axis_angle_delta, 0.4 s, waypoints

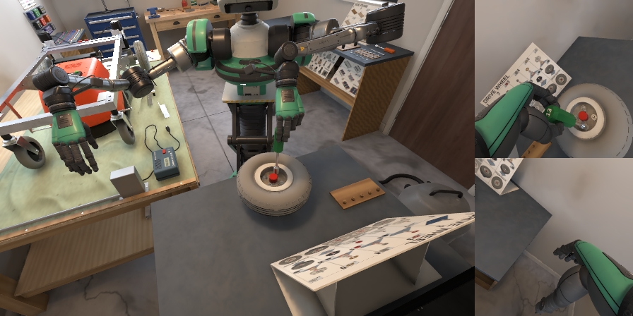R 584 -436 281, 0 0 -100, 89 46 0, 95, tips 15 -8 124, 21 102 126, 4 102 125, -12 103 122, -27 100 104. L 472 106 271, 0 -1 -100, -100 -9 0, 22, tips 15 -28 124, 24 -67 125, 7 -63 125, -10 -43 56, -22 -42 51. Base. Camera 1016 50 690, -72 -11 -69, -8 99 -7

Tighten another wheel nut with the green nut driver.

right position: 0.0 0.0 0.0; gripper: 9.5; thumb: 0.0 -0.1 0.0; index: 0.0 0.1 -0.1; middle: 0.0 0.0 0.0; little: 0.0 0.1 -0.1
left position: 0.1 0.1 -0.5; rotation: -0.01 -0.02 -1.00 3.0; gripper: 0.8; thumb: 0.2 -1.8 -0.5; index: -0.2 1.1 -0.3; middle: 0.0 0.7 -0.2; ring: 0.0 0.1 0.0; little: 0.0 0.0 0.0
base: 0.0 0.0 0.0
